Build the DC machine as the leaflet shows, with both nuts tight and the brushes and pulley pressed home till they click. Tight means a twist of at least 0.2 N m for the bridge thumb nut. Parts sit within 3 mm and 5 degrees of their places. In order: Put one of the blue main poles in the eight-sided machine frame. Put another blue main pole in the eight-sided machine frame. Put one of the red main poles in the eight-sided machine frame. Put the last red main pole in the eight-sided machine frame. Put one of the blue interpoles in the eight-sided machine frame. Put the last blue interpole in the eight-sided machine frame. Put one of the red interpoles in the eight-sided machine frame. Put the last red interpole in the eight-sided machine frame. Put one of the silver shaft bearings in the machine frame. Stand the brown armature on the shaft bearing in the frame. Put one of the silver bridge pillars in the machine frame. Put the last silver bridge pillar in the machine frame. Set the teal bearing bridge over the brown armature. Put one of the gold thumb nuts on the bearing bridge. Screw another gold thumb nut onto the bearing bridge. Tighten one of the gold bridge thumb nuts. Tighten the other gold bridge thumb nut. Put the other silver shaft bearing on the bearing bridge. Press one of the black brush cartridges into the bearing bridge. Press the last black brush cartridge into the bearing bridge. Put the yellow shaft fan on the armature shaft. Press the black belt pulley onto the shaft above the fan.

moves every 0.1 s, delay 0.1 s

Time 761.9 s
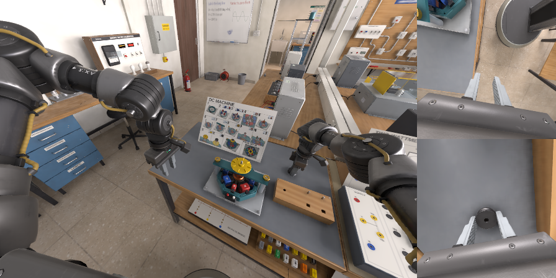C540 R615658365500600500448500414042e602566307 L465607330500600500449500414029e408515326

hold
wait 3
R500492500
R498483499
R492471498
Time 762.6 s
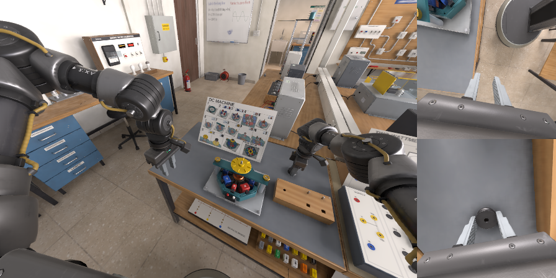C540 R615657365500600500448500414042e603565307 L465607330500600500449500414029e408515326

R483465496
R471464493
R460468491
R454471490e503475497
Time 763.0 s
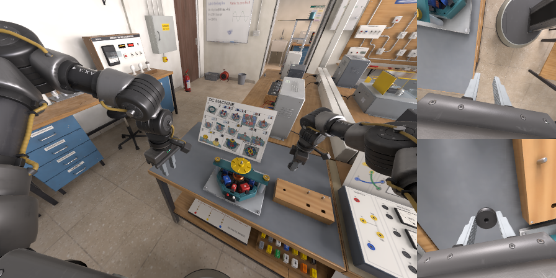C540 R609644364500600500448500415042e608554305 L464607330499600500449500414029e408515326

R454473490e498476499
R454473490e492474501
R454473490e487475503
R453472490e483471503
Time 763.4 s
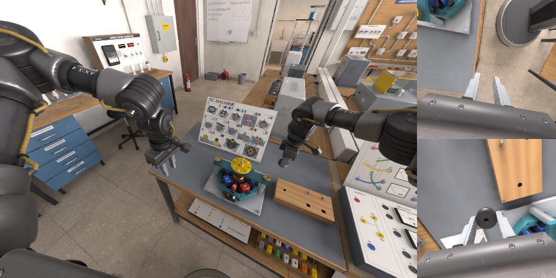C540 R590633360500600500448500414042e609544304 L465607330500600500449500414029e408515326

R453473490e481473503
R453472490e478473503
R454473490e475474503
R454473490
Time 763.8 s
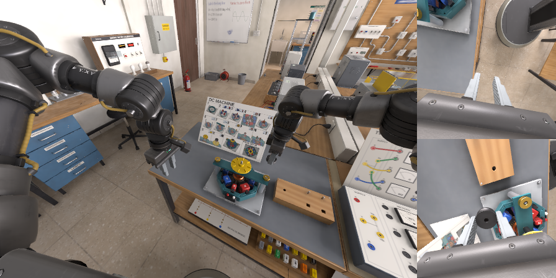C540 R571621356500600500448500414042e601533306 L465607330499600500449500414029e408515326

R453475490e472477502
R452478489e469478502
R454482490e469483502
R460490491
